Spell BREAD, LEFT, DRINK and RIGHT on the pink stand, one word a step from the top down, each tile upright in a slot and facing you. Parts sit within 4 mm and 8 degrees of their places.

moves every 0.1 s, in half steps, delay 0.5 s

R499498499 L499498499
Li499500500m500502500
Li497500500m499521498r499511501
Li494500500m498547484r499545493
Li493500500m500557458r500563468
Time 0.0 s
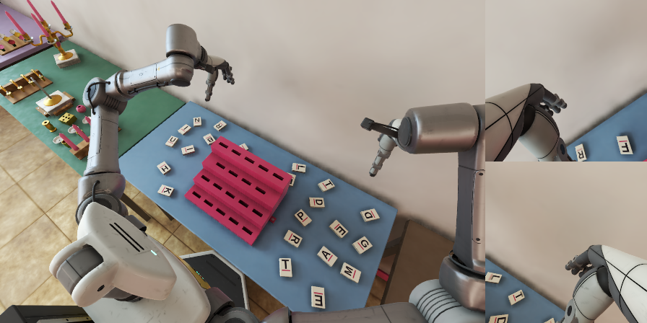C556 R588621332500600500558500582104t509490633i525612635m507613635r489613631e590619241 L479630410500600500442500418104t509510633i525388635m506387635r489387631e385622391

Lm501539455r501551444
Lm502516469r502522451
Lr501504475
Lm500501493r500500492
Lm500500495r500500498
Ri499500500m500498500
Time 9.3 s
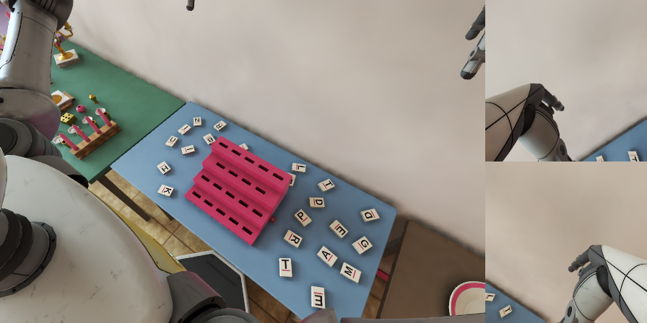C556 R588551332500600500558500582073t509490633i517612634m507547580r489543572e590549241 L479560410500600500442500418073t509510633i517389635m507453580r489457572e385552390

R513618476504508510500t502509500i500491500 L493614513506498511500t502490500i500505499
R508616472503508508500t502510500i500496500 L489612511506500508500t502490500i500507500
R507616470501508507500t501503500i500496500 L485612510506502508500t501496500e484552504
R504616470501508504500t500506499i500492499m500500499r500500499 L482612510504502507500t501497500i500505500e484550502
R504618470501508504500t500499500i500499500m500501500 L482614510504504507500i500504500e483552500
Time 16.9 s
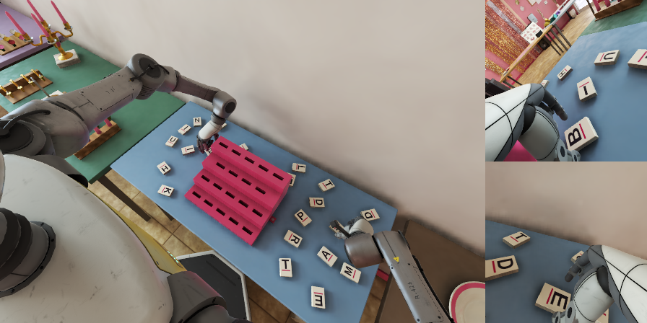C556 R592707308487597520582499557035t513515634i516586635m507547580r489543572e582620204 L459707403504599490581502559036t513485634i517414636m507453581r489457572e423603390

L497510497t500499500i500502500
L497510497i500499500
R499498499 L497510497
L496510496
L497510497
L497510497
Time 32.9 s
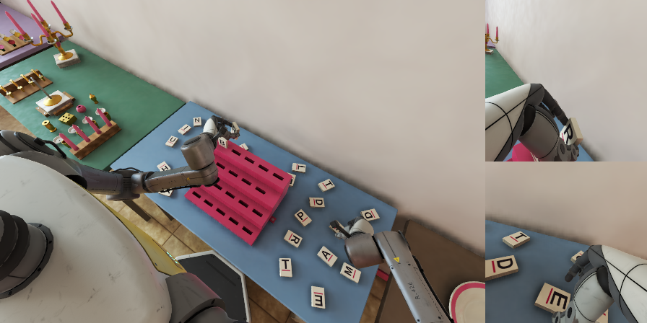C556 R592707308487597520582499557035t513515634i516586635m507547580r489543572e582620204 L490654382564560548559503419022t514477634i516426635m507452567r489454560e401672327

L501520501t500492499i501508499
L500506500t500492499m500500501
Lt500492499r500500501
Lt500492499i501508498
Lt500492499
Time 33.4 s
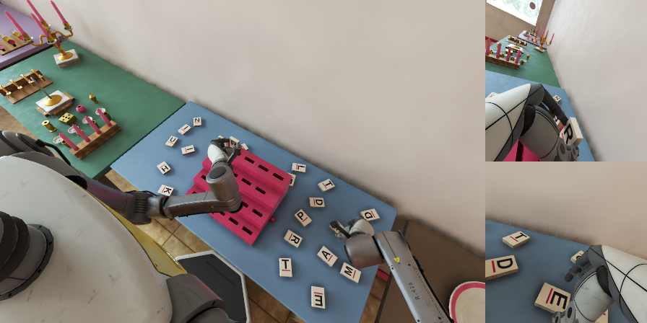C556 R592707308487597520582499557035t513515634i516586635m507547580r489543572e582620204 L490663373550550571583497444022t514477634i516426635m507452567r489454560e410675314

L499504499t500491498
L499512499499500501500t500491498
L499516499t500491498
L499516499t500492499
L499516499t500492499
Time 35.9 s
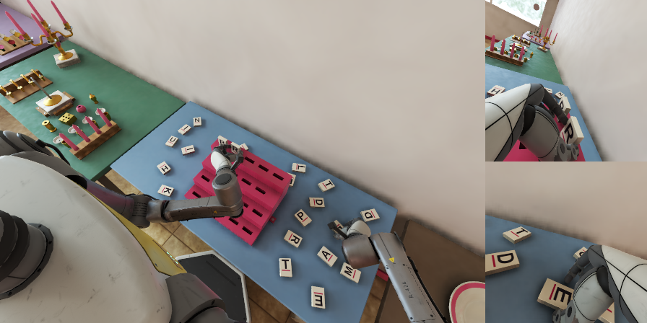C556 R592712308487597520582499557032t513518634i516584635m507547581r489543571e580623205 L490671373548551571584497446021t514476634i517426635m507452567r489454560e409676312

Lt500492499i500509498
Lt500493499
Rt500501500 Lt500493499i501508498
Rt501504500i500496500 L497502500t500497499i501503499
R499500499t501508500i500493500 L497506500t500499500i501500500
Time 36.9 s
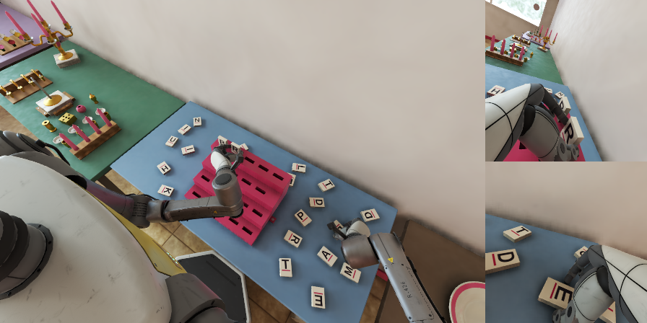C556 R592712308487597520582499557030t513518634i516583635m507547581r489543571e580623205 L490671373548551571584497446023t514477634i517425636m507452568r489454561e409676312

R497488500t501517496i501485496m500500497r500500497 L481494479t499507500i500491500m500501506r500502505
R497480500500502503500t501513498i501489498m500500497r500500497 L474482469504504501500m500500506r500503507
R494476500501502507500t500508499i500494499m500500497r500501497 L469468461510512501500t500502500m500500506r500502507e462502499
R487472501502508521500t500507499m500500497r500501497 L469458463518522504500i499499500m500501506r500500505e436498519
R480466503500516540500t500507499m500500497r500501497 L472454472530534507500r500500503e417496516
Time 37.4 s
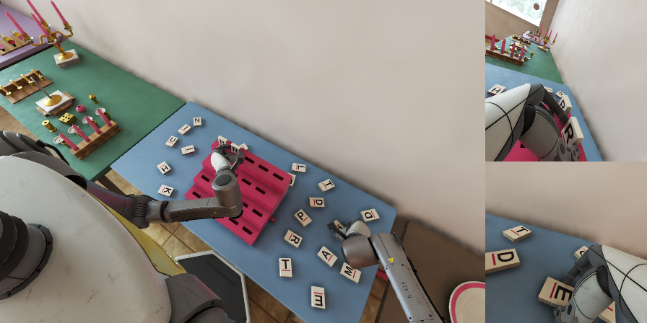C556 R592712308487597520582500557021t514524634i517576635m507547578r489544569e580623205 L490672373548551571584497446026t514479634i517423636m507452568r489454561e408676311

R477462506500520551500t500508499i501492499m500500497r500501497 L477452486537542511500e405490527
R477464506500522554500t500510498i501491498m500500497 L483456494538544513500
R476464507500524554500t501512498i502489498m500501498r500501498 L490460504540544514500m500500501
R475466506500524554500t501514497i502487497m500501498r500501499 L493464513541544515500
R472466506500526557500t501516497i502485497m500501499 L494466520541542518500
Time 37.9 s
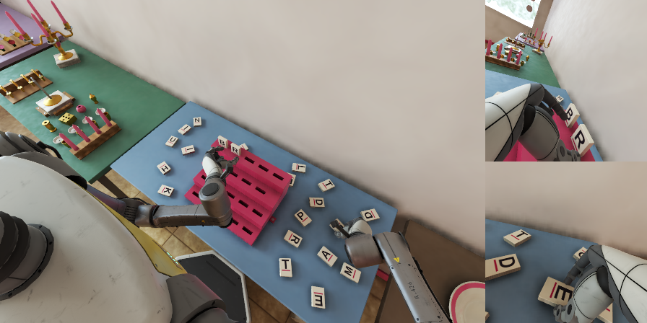C556 R590708308480596521584505554021t514524634i516576635m507547573r489544564e582620205 L484666365553547570579503438036t513485634i517414636m507453577r489457570e399676311

R472468506499528555500t501516496i502484496m500501499 L494466525538540521500e427430608
R470468507497528554500t501516496 L496468530538540524500e434418609
R469466509496528555500t501516496 L497470534537538525500e438410605
R469466509496530555500t501516496 L497474537536538529500e445402598
R468466510496530552500t501516496 L497476540534536534500e452394591
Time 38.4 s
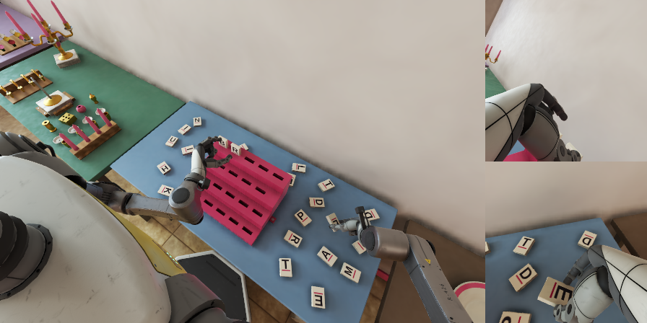C556 R582697310441575530580549535021t514525634i517576635m507548568r489546560e584615205 L482654364575532557545539420035t513485634i516414636m507453580r489457571e371667330

R468466510496530552500t501516496 L497480540531534537500e459390581
R468464513496532552500t501516496 L499482538530532538500e468388572
R465466513493532552500t501516496 L499488535526532542500e473388564
R463466514492532551500t501516496 L499492533521530547500e481390557
R462466516492532551500t500514497i501486497 L497496528517530548500e488390550
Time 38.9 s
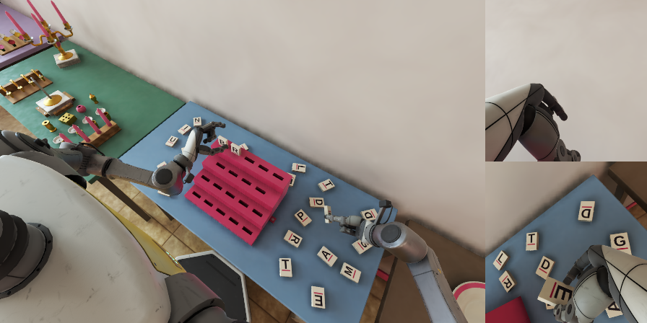C556 R575689313423544545556581516021t514525634i517576635m507549568r489546560e583618204 L482647371584534542508569428035t513485634i516414636m507453580r489457571e358649352

R460466517493534550500t500512497i501488497 L499498524513528549500e499392547
R458468520493534550500t500512497 L499502521506526551500e512392545
R456470521493534550500t500512497 L500504520500524551500e521394544
R453470524490534550500t500511498i501490498 L500504520496520544500e531400539
R451470527490534550500t500513498i501488498 L500502520495516537500e534408534
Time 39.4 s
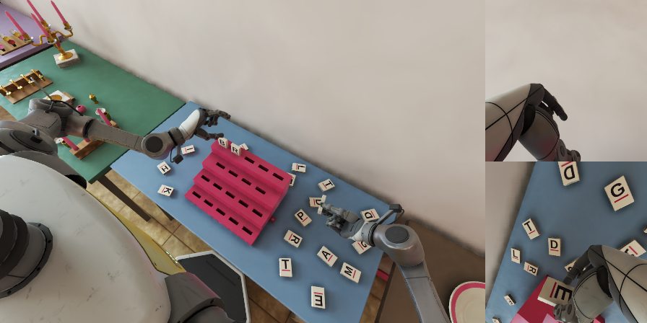C556 R565678318428509568510599498021t514525634i517576635m507549568r489546560e579624201 L482645381576559528457577453035t513485634i516414636m507453580r489457571e349614372

R445472530492536548500t500511498i501490498 L500500523496510527500
R439474533492536548500t500512497i501488497 L503498523496506516500
R435476534492536548500t501514497i502486497 L502498516497504509500
R431478539492536548500t501516496i502484496 L499498507
R430480543490536547500t501516496
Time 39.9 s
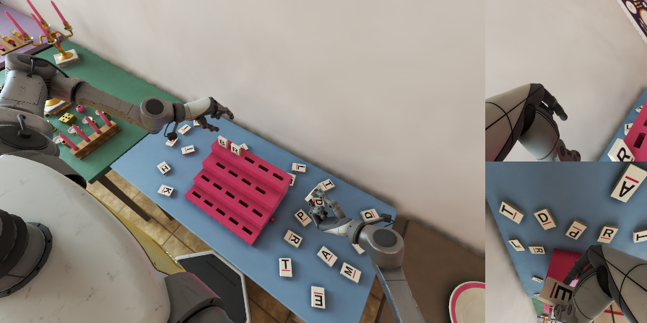C556 R555669325454488588464593494021t514525634i517576635m507549568r489546560e575630199 L481647386549586515420551469035t513485634i516414636m507453580r489457571e355588382

R425482544489536548500t501516496
R424486546490536550500t501516496
R424488549492536548500t501516496
R421492551492534548500t501516496
R420494550490534547500t501516496
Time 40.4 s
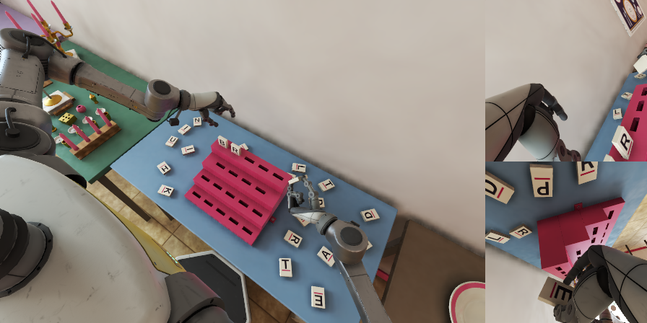C556 R542663334488483598430571504021t514525634i517576635m507549568r489546560e570637199 L482648390540591510413541472035t513485634i516414636m507453580r489457571e358582384

R418498551492536548500t501516496
R420502553493536547500t500516496
R424508551493532544500t500516496
R434514550493530541500t500516496
R454520538496522530500t500516496
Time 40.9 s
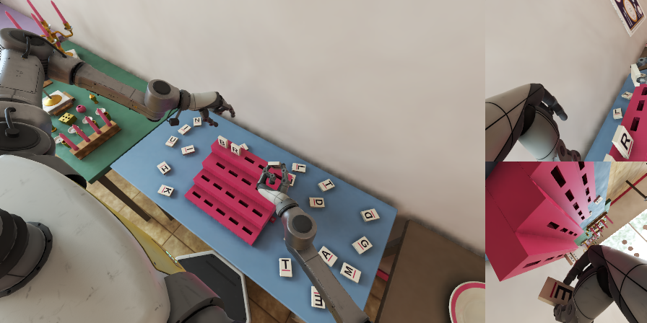C556 R525660347526495596410536526021t514525634i517576635m507549568r489546560e568645214 L482648390540591511414541472035t513485634i516414636m507453580r489457571e358582384

R476522524499514518500t500516496
R493516510t500515497i502485497
R500506503t500510498i501490498
Rt499506499i500494499
Rt499506499
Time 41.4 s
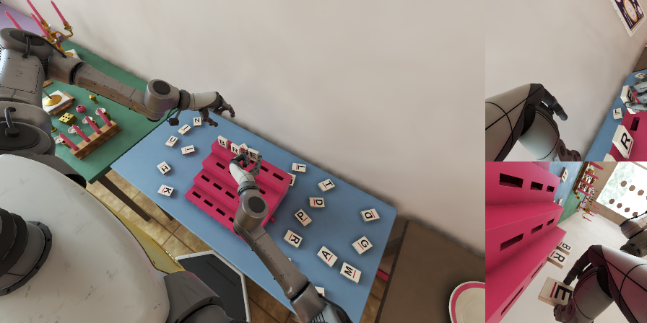C556 R506663361551519584415501552021t514525634i517576635m507549568r489546560e546663234 L481648390540591511414542472035t513485634i516414636m507453580r489457571e358582384

Rt499507499m500500501
Rt499507499
Rt499507499
R503500494t499507499i501494499
Rt499507499
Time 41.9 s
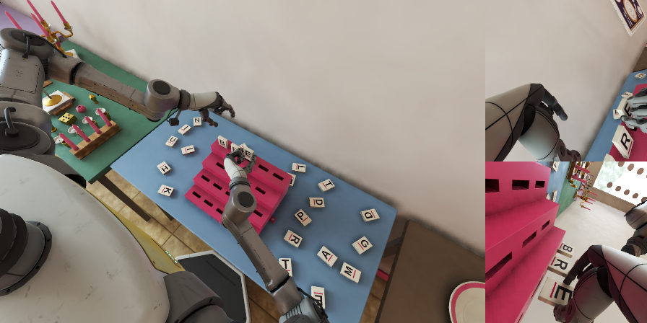C556 R503666364555524580418495557022t514524634i516576635m507549568r489546560e537668236 L482648390540591511414542472035t513485634i516414636m507453580r489457571e358582384

Rt499507499
Rt499507499
Rt499507499r500500501
R500498497499500501500t499507499
R501498496493500504500t499507499
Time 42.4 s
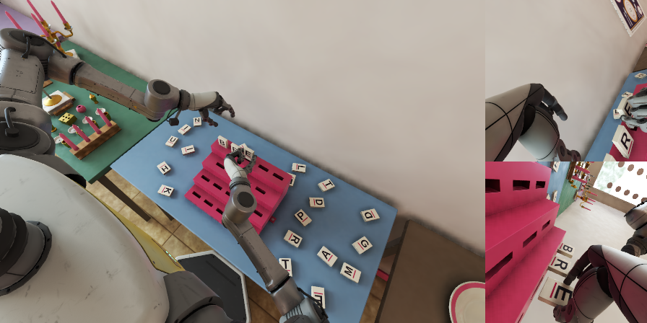C556 R503667364555524580418495557022t514524634i516576635m507549569r489546560e537668236 L481648390540591511414542472035t513485634i516414636m507453580r489457571e358582384

R504500496490500507500t499507499
R503504497493500504500t499507499
R500506497t499507499
R500508497t499507499
R500510497t499507498
R500514497t499507498
R500516497t499508498i501493498
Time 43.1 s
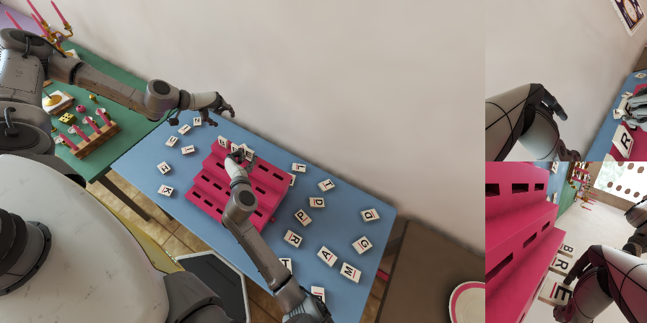C556 R504667364554529579418495558022t514524634i516576635m507549569r489546561e540666237 L481648390540591511414542472035t513485634i516414636m507453580r489457571e358582384

R500512497t499510498i502491498r500500499
R500506497499500501500t499512498i502490498m500500499
Rt499513497i502488498
Rt499515497i501487497
R501500496t500517496i502485496
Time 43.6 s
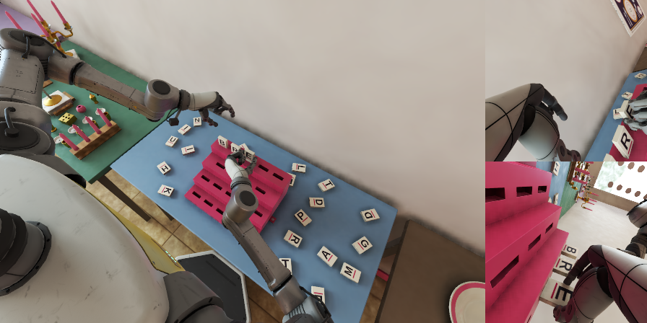C556 R503670364554529579418495558022t514524634i516576635m507549569r489546561e539667236 L481648390540591511414542472035t513485634i516414636m507453580r489457571e358582384

R501496496t500517496
R501492499t499517496
R501490499t499513497i501489497
R500488497t498508499i500494499
Rt498507499i500495499
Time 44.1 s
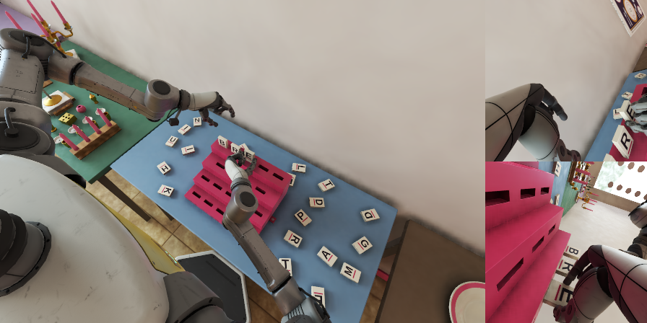C556 R503671364554530579418495557022t514524634i517575635m507549568r489546560e538667236 L481648390540591511414542472035t513485634i516414636m507453580r489457571e358582384

Rt499507499
Rt499507499i501494499m500500501
Rt499507499
R500498497503500497500t499507499
R501500499511500491500t499507499r500500501
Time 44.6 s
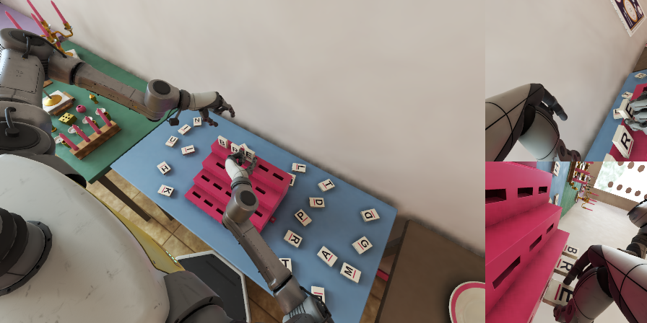C556 R503670364554530579418495558022t514524634i517576635m507549568r489546560e539667237 L481648390540591511414542472035t513485634i516414636m507453580r489457571e358582384

R501502499517500489500t499507499
R500506497t499508498i501492499
R500508497t499508498i501493499
R501510499501500499500t498507499r500500499
R501512499t498507499i500493499
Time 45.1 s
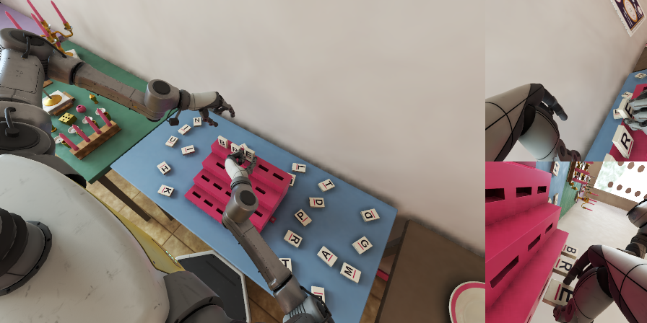C556 R503669364554529579418496557022t514524634i517576635m507549569r489546560e539667237 L481648390540591511414542472035t513485634i516414636m507453580r489457571e358582384

Rt499507499
Rt499509498
Rt499511498i501491498
Rt499513497i501489497m500500499
Rt500515497i502486497
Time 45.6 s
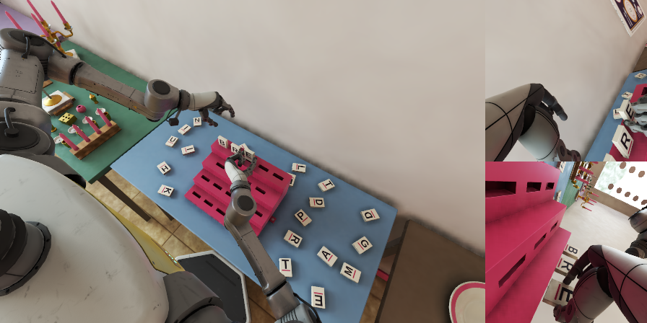C556 R504671364555521581418496557022t514524634i517576635m507549569r489546561e533670233 L481648390540591511414542472035t513485634i516414636m507453580r489457571e358582384

R500494497t500517496i502485496
R500490497t499517496
R501486499t499513497i501488497
R500488497t499508499i501494499
R500492497t498507499
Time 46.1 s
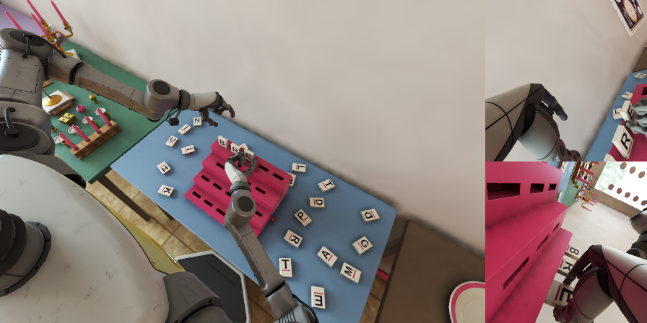C556 R503671364555520581418496557022t514524634i516575635m507549568r489546560e533670232 L481648390540591511414542472035t513485634i516414636m507453580r489457571e358582384

Rt498507499i501494499
Rt499507498m500500501
Rt499507498
R501496496497502503500t499507499r500500501
R501494496489502509500t499507499
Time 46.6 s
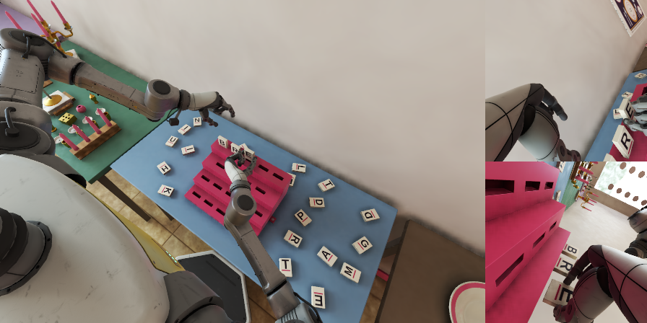C556 R503669364555520581418496557022t514524634i517576635m507549568r489546560e534670233 L481648390540591511414542472035t513485634i516414636m507453580r489457571e358582384

R500496494486500511500t499507499
R500502494489500509500t499508499
R501506496t499508499
R500510497t499507499
R499510496t499507498
